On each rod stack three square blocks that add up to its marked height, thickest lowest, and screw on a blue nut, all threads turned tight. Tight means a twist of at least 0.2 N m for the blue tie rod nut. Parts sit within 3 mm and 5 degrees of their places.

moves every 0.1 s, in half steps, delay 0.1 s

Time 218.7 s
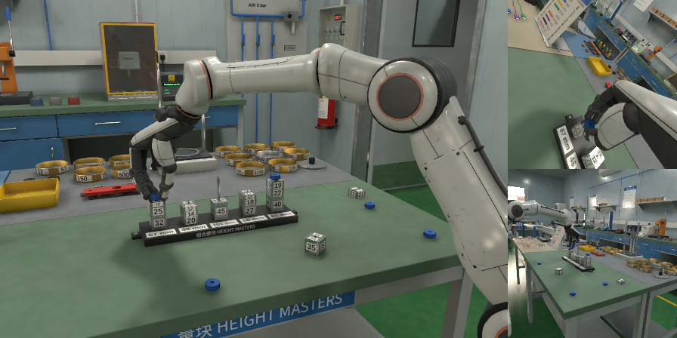C516 R444580481499600501418498557016t518547676i533582677m509585678r486557589l470556580e556516402

R504498500502554500500m499480491r499501496l500501497
R504498500500556498500t509537485r499501496l500501497
R502498500500556498500
R504498500502556498500m498479490r500501496l500501497
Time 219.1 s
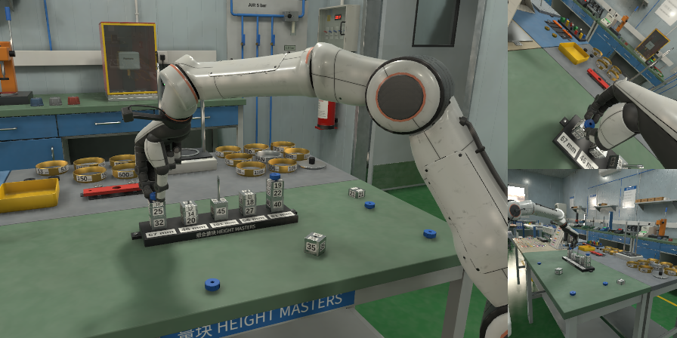C516 R443580481498600501453498588016t517547676i533582677m510585678r486558584l470558576e552516398

R504498500502556498500
R504498500500556498500
R504498500500556498500t512537485r500502498l500501498
R506498500500554498500
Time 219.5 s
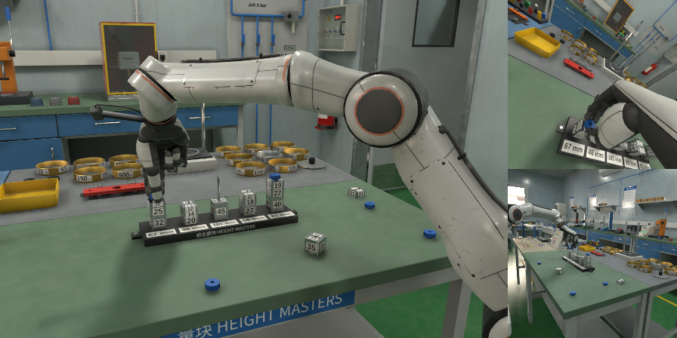C516 R443580481498600502488498599015t515547676i534581677m510586678r486558581l469559573e546520398

R504498500498550498500t516537485m498478489r499502499
R504498500498544498500
R506498498498526498500
R506498498t518537485i496485494
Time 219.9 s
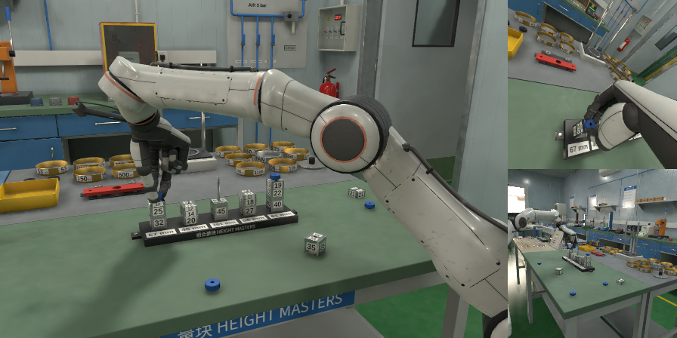C516 R443580481498600502522498597015t518547676i534581677m510586678r485560580l469559572e534531400

R508498499498502498500
hold
Rt509527491i497490496m498483493
Rt502508498i499497499m499495498
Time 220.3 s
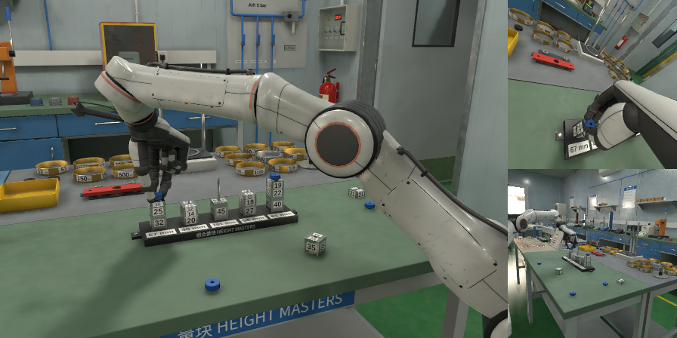C516 R443580481499600502523498597015t520547676i534581677m509586678r485560580l469559572e533531401

R508498499500502500500t499499500i500501500m500501500
Rt499499500i500501500m501501500
Rt499499500i500501500m501502500
Rt499499499i499501499
Rt500495500i499506500m500506500r500499502l500499502
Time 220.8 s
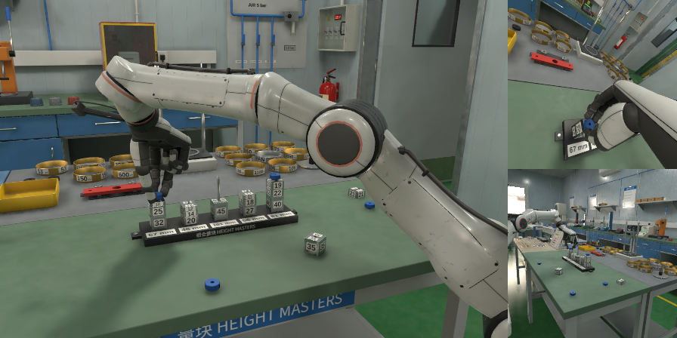C516 R444580481498600502524498597021t520544677i535584678m510588679r485560580l469559572e534531401

Rt501494500i499509500r500499505l501498505
Rt502496500i500509500m499503499r500499505l502496506
Rt501499500i500504500r500498509l501498507
R502496498t501499501i500502501m499502500
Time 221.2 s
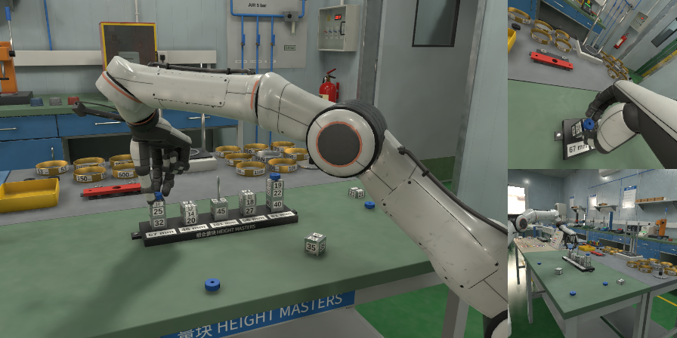C516 R444580481499600502524498597034t521539676i534594677m510593678r486559585l470556577e534531401

R502488496t500499500r500499507l500500504
R504478494500496500500r500500503
R513468483500490500500r500500502l501500503
R522462471500484500500r500500501l501500502
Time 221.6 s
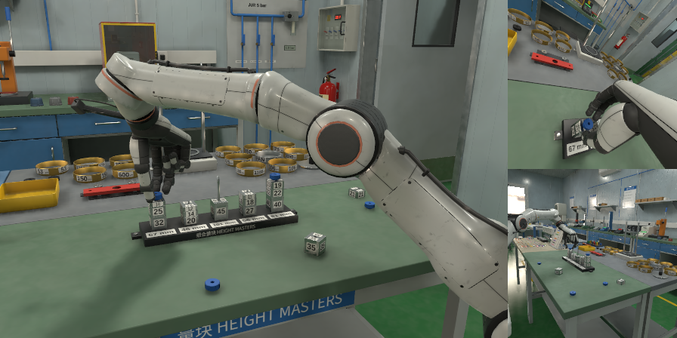C516 R444578480499600502523498597036t521538676i534595678m509595678r486557593l469556582e534531400

R531464456500476500500
R536472444498470500500
R540484439498466500500
R545492437500466500500t500499501i500501500m500501500
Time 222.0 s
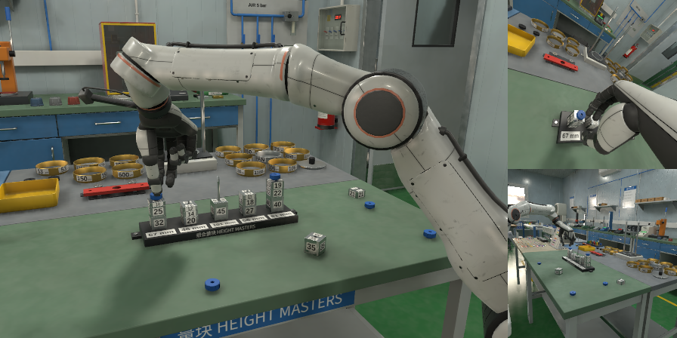C516 R451571470499600501502499600036t521538676i534595678m509595678r486557594l470556584e551514391

R547496435500466500500
R545496435498466500500
R545496435498464500500t501500500
R542496439498466500500
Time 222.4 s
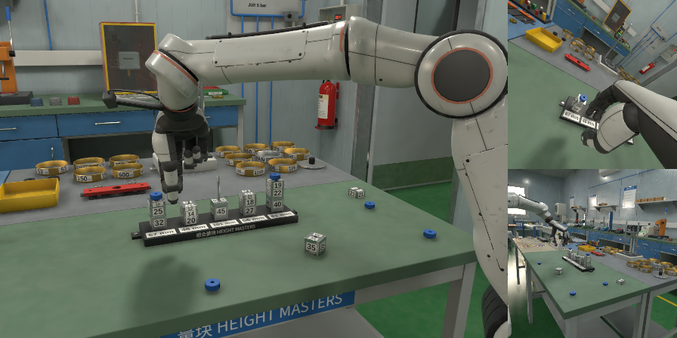C516 R459571458499600501479499598038t521537677i534596678m509596678r486557594l470556584e566506384

R545496437498466500500
R543498437498466500500
R543498437498464500500
R542502439498464500500
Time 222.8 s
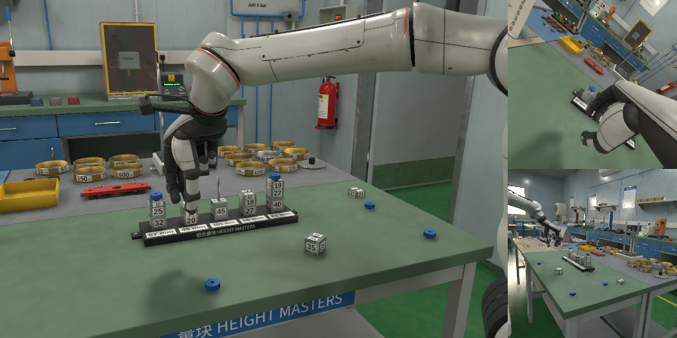C516 R468571444499600501453498588038t521537677i534596678m509596678r486557594l470556584e583502376

R544516439498466500500
R542536441496468498500
R536560446496470498500
R531576456498476500500
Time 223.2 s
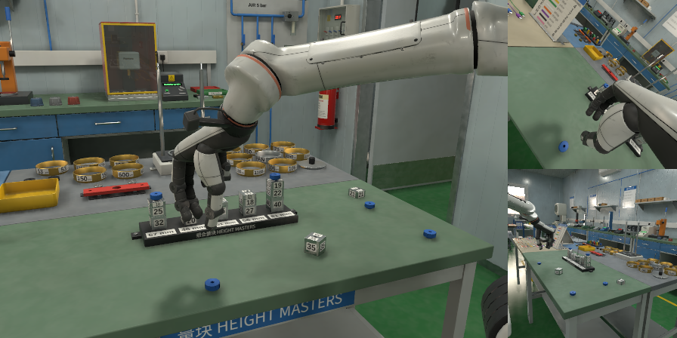C516 R477577429500600501430499571038t522537677i534596678m509596678r486557594l470556584e600501369

R524582470498484500500
R513572483496490500500
R506552494
R504528500
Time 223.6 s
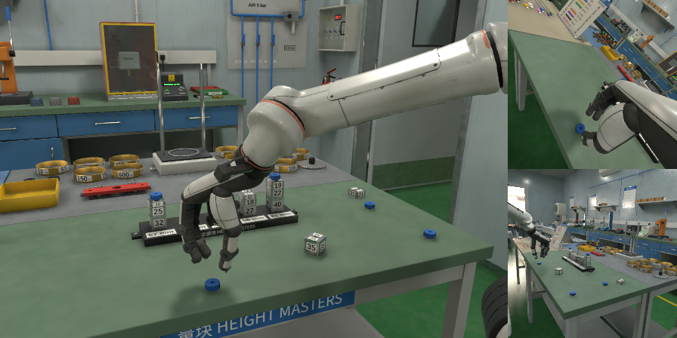C516 R481593423501600500422500562038t522537677i534596678m509596678r486557594l470556584e601501368

R502512500
hold
hold
hold
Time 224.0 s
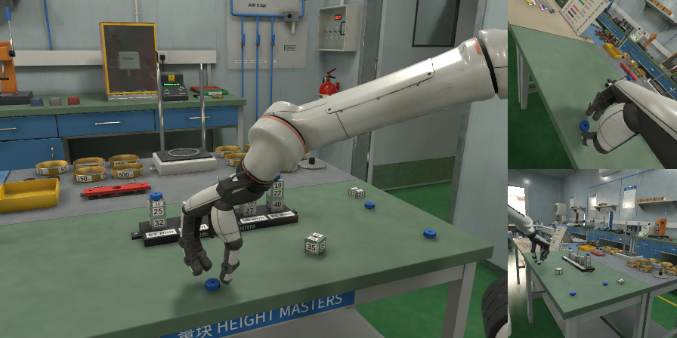C516 R481596423500600500422501563038t522537677i534596678m509596678r486557594l470556584e601501368

hold
hold
hold
R502498502
R502500504
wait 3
R500502498
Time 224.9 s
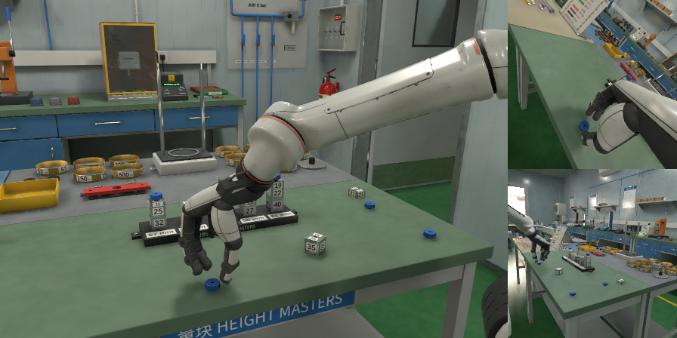C516 R481596423500600500422501563038t522537677i534596678m509596678r486557594l470556584e601501368

R500510498
R500520498
R500524498
R502520500
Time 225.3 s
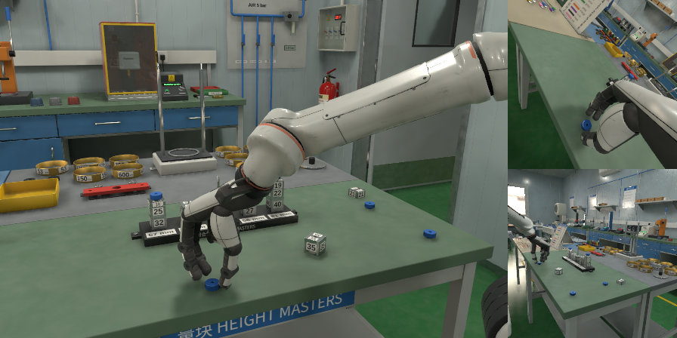C516 R481600422500600500422501562038t522537677i534596678m509596678r486557594l470556584e599501369

R502512500
hold
R502500500
hold
R502500502t500507500i500493500m500494500
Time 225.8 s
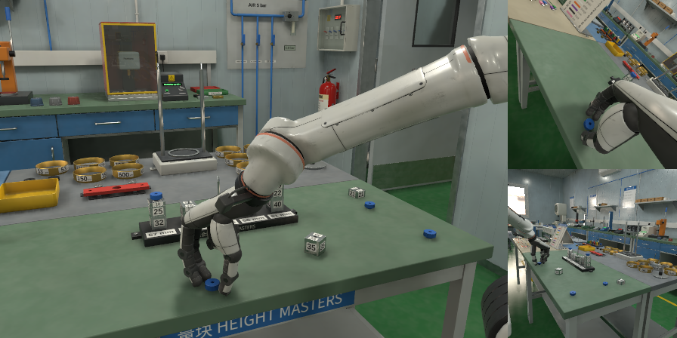C516 R481602422500600500422501562038t522537677i534596678m509596678r486557594l470556584e599501369

Rt500513500i500488500m500488500
Rt500504499i500497499m500498499
Rt500510497i499495498m500495498r500500497l500500498
Rt501515495i499492497m500493497r500500496l501500496
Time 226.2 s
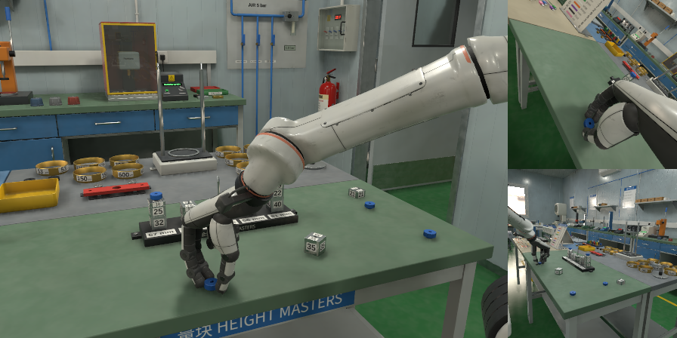C516 R481602423500600500422500563022t522546676i534589678m509589677r486557593l470556584e599501369

R502500500t501518495i499490498m500491497r500500496l501501496
Rr500500496l501501496
Rr500500496l501501497
Rr500501496l501501497
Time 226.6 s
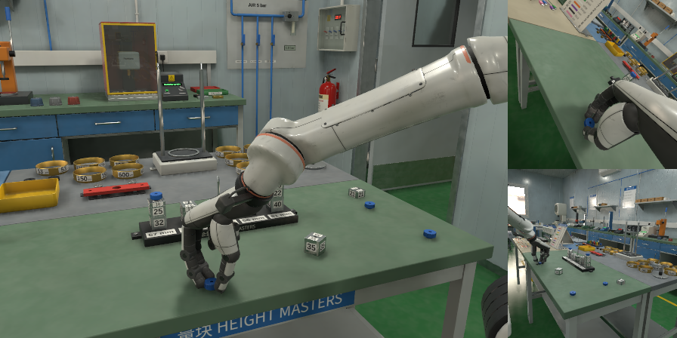C516 R481602423500600500422500563017t522548676i534586678m509587677r486557587l470557578e599501369

Rr500501496l500501497
hold
Rr500501496l500501497
hold
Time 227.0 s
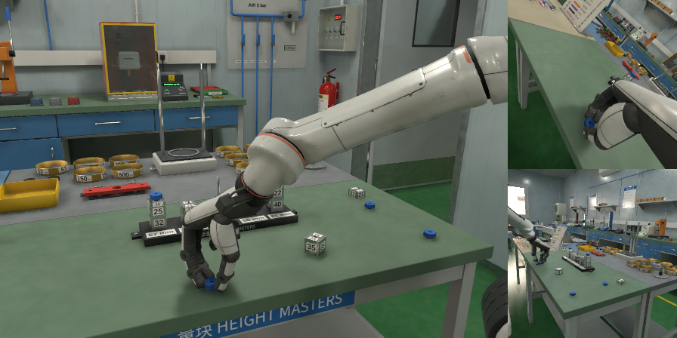C516 R481602423500600500422500563017t522548676i534586678m509587677r486558583l470558575e599501369

hold
R502492500r499502498l500501498
R502486502
R497476510502498500500
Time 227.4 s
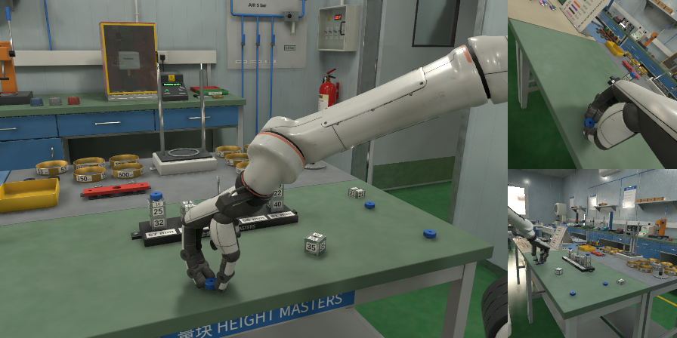C516 R481601423500600500422500563017t522548676i534586678m509587677r486560580l469559572e599501369

R492470524
R487450545500496500500
R481436565498494500500
R478428577500492502500
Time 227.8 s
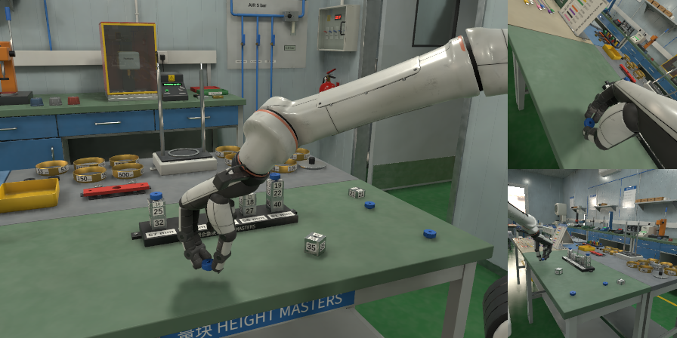C516 R478591432501600500420500560017t522548676i534586678m509587677r486560580l469559572e596501370

R476434585500492502500
R473446592500492500500
R473466598500492500500
R471482604502492502500
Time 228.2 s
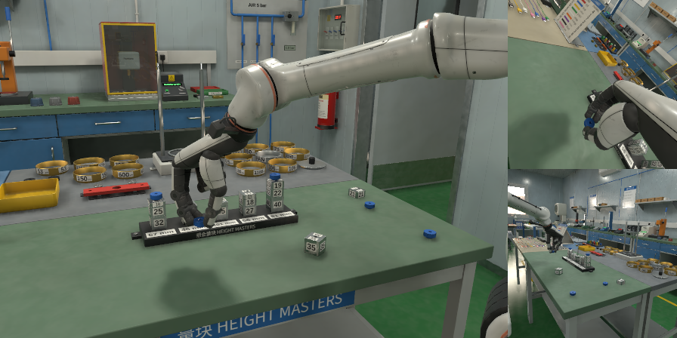C516 R473580449501600499417501555017t522548676i534586678m509587677r486560580l469559572e588501375

R471494604502490502500
R471498604502490502500
R473500602502492502500
R476502590502494502500
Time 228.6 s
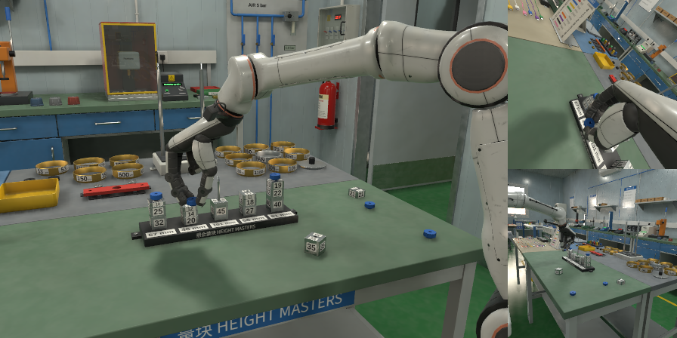C516 R466579474501600499412502548017t522548676i534586678m509587677r486560580l469559572e571507393

R478504579502494504500
R486506557502496504500
R492508533502498502500
R497506512
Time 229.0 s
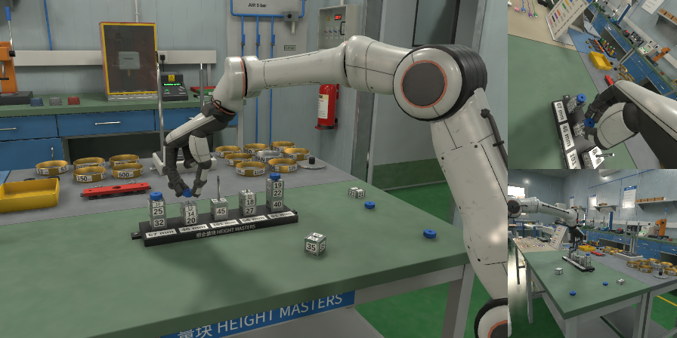C516 R462581488501600499411501545017t522548676i534586678m509587677r486560580l469559572e564512403

R500504502
R502500498t502515496r500501499
hold
hold
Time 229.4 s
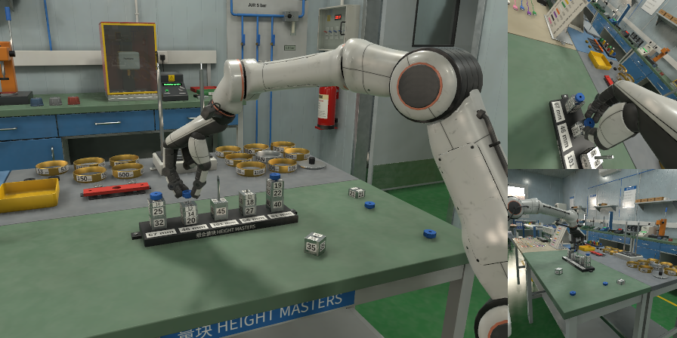C516 R462582488500600500411500545017t522548676i534587678m509587677r486561580l469560572e564512403

hold
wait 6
R504496496
hold
R502498498
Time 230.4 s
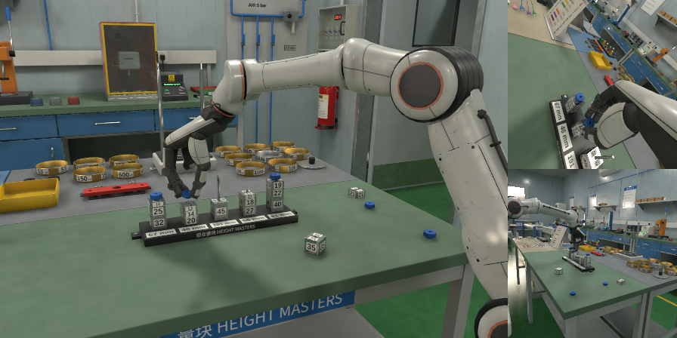C516 R462581488500600500411500545017t522548676i534587678m509587677r486561579l469559572e564512403

hold
hold
hold
R504500498
R504502498
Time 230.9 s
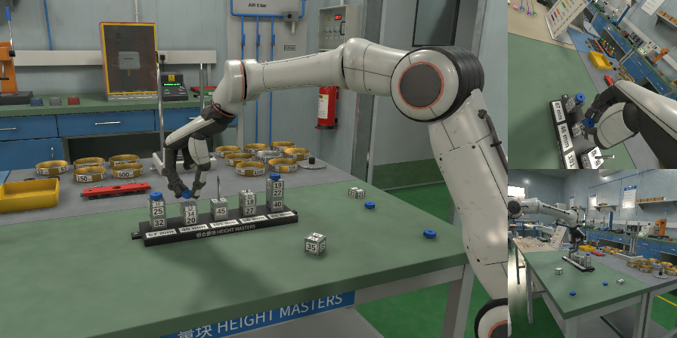C516 R462582488500600500411500545017t522548676i534587678m509587677r486561579l469559572e564512402

R504502498498500500500
hold
Rt501515495i498491497m499494498
hold
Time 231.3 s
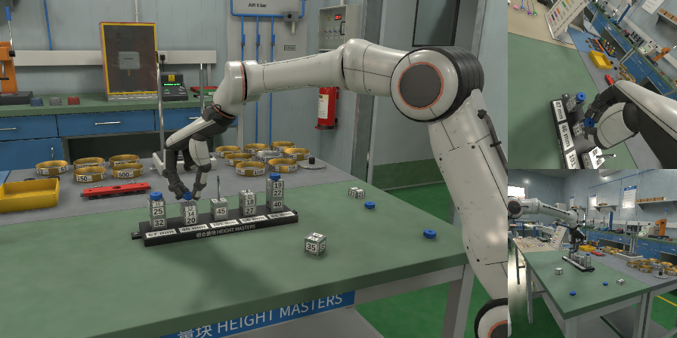C516 R462582487500600499411501545017t522548676i534587678m509587677r486561579l469559572e564512403

hold
hold
R504498498502500502500
R504500500504500502500
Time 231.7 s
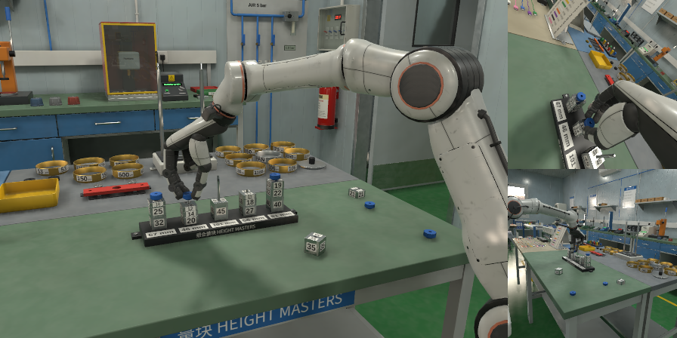C516 R462582487500600499411501545017t522548676i534587678m508587677r486561579l469559572e564512403

R504502500
R502506498
R502508498
R502508498500502500500
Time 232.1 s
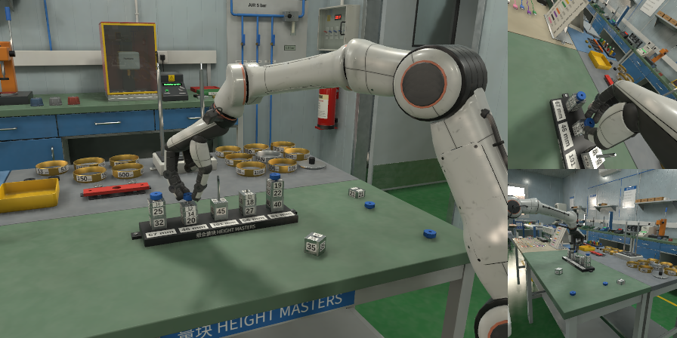C516 R462584488499600500411499545017t522548676i534587678m508587677r486561579l469559572e565512402

R502506500500516500500
R504500500502534500500
R504500500502546500500
R504500500500552500500
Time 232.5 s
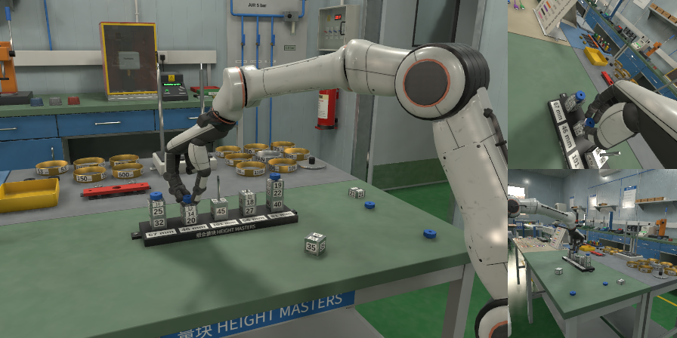C516 R462584487499600500420499559017t522548676i534587678m508587677r486561579l469559572e565510399

R504500500500548498500t500515496
R504500500502540498500
R504500500502526498500
hold
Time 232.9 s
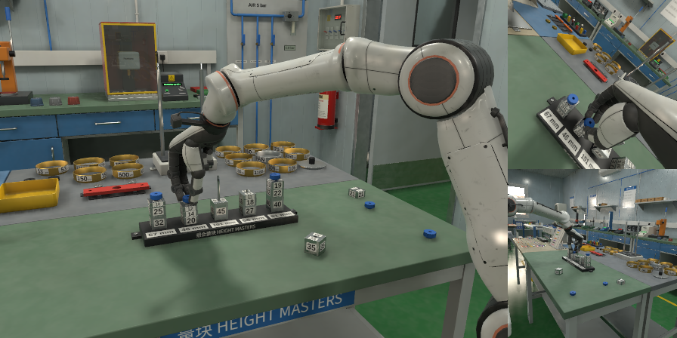C516 R462584487498600500443499582017t522548676i534587678m508586677r486561579l469559572e564510396

hold
Rt500513496
Rt500506498i499496499m500498499
Rt500499500i500501500m500501500
hold
Rt500499500i500502500m500502500
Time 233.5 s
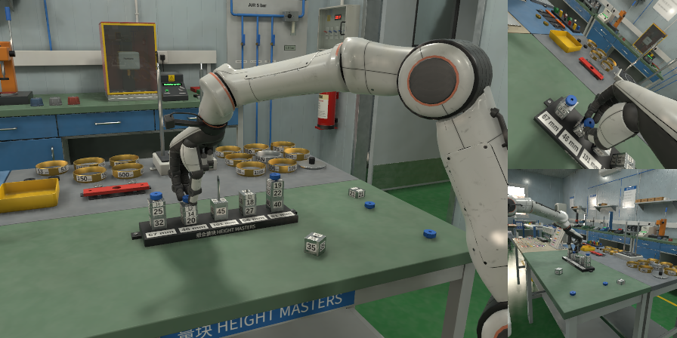C516 R462584487499600501445499583020t522546676i534588678m508587677r486561579l469559572e564510396

Rt500498500i500502500m500502500
hold
hold
hold
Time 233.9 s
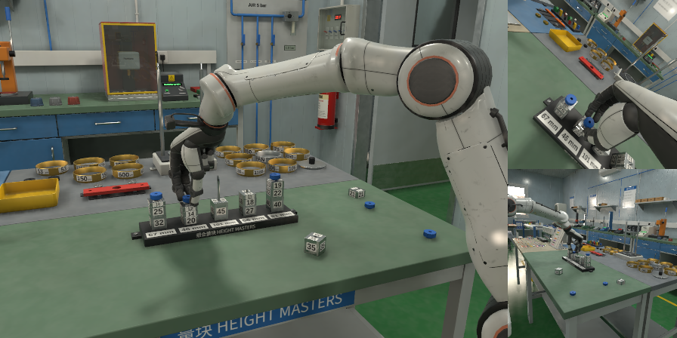C516 R462585488499600501445499583024t522544676i534590678m508589677r486561579l469559572e564510396

R515496511
R534494526498500500500r501500500l499500500
R522494530498500500500
R491496519t500499500r500499502l500499502
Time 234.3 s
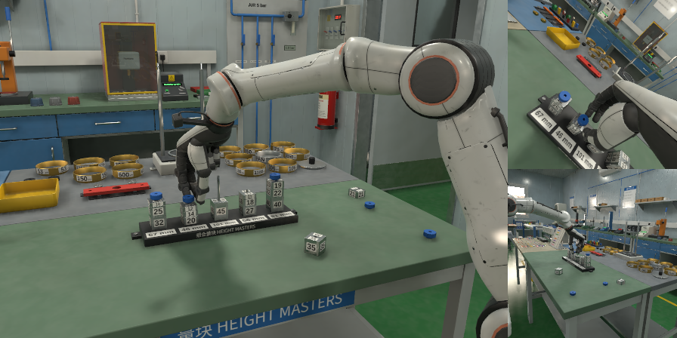C516 R466584492499600500445500583024t522544676i534590678m508589677r487561579l468559572e565510398

R457500491m500501500r500496505l502496504
R438500464t500498500r499497508l501499505
R454496443l502497505
R486498439t510509499r499501505
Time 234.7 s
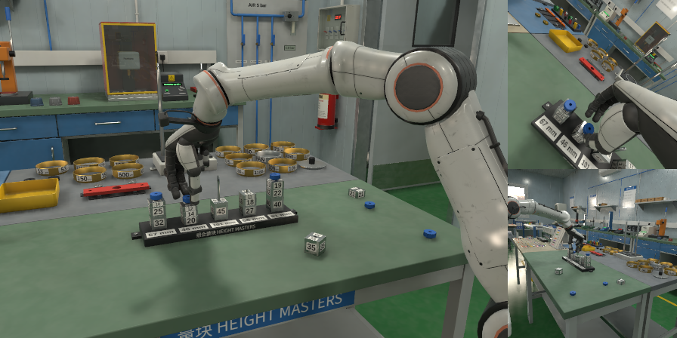C516 R456585486500600500445500583030t520539677i534590678m508590677r486557587l469557577e560512398

R526496468t503504500m501500501r500500503l501498504
R547496509t500501500r500500503
R562500536r500500503
R569502541m498490497r500500502l500501502
